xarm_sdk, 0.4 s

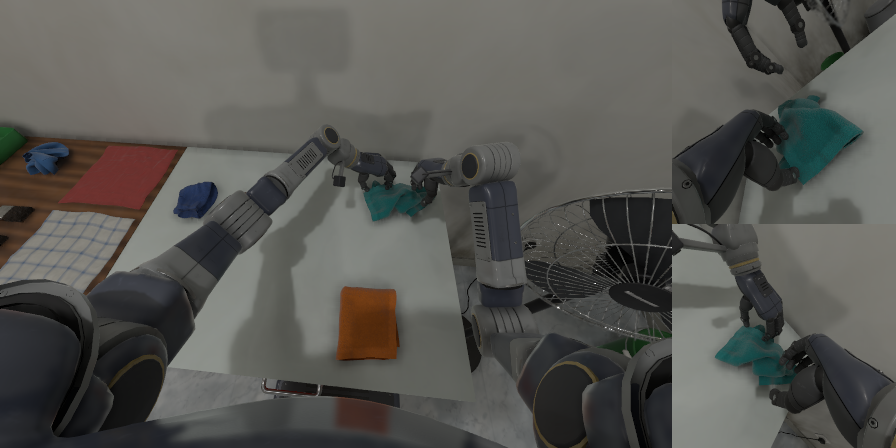R 542 -178 927, -1 0 -100, 97 26 0, 40, tips 15 19 124, 21 74 125, 4 75 125, -13 75 122, -27 77 109. L 633 -77 841, 11 -23 -97, -10 97 -24, 46, tips 15 -16 124, 21 -77 125, 4 -77 125, -13 -78 122, -27 -80 109. Base. Head 5 57. Camera 104 5 1431, 54 5 -84, 9 -100 0
right.set_servo_cartesian([541.7, -178.1, 927.0, -179.7, -0.3, 104.9])
right.set_gripper_position(354)
right.move_thumb(15.0, 19.4, 124.2)
right.move_index(21.1, 74.0, 125.2)
right.move_middle(4.2, 74.7, 125.2)
right.move_ring(-12.9, 75.1, 121.9)
right.move_little(-27.5, 76.9, 109.4)
left.set_servo_cartesian([632.8, -77.0, 841.4, -166.2, 4.9, -172.8])
left.set_gripper_position(408)
left.move_thumb(15.0, -16.1, 124.3)
left.move_index(20.9, -77.3, 125.4)
left.move_middle(3.7, -77.1, 125.1)
left.move_ring(-12.7, -78.1, 121.6)
left.move_little(-27.4, -80.0, 109.2)
base.move(0.0, 0.0, 0.0)
head.move(4.9, 56.9)

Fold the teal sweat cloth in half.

right.set_servo_cartesian([541.8, -177.7, 927.0, -179.7, -0.3, 104.9])
right.move_thumb(15.1, 19.2, 124.2)
right.move_index(21.1, 74.5, 125.2)
right.move_middle(4.2, 74.6, 125.2)
right.move_ring(-13.0, 75.0, 121.9)
right.move_little(-27.4, 76.7, 109.4)
left.set_servo_cartesian([633.1, -75.8, 826.3, -166.2, 4.9, -172.7])
left.move_thumb(15.0, -16.4, 124.6)
left.move_index(20.8, -77.2, 125.1)
left.move_middle(3.8, -76.7, 125.0)
left.move_little(-27.0, -80.0, 109.0)
